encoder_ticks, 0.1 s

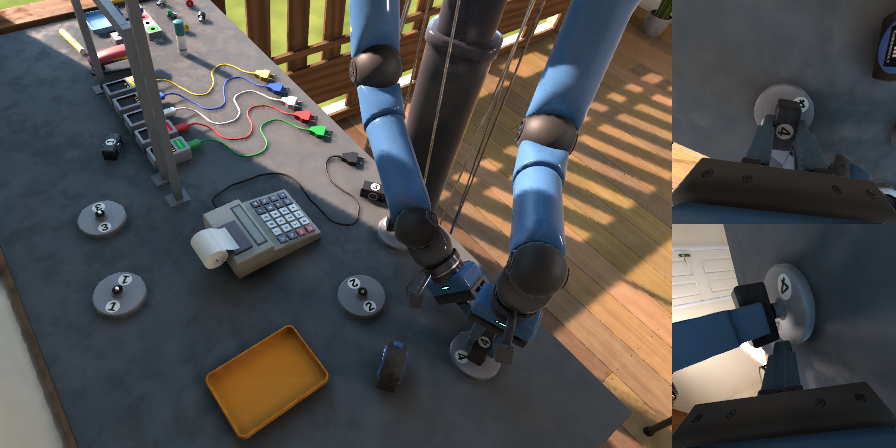R joints -39 22 52 55 -35 -161, 497 258 896, 24 81 -53, -14 -52 -85, 0. L joints 5 19 82 0 -100 168, 547 256 922, 0 0 -100, -13 -99 0, 28. Torso joints 793. Base. Camera 1015 114 1678, -60 -19 -78, -41 91 9
1606,2303,2640,2678,1645,221,0,2105,2260,2975,2047,909,3957,28,793,0,0,2048

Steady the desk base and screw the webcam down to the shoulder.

1605,2316,2607,2683,1649,213,0,2106,2264,2969,2047,910,3956,0,792,0,0,2048
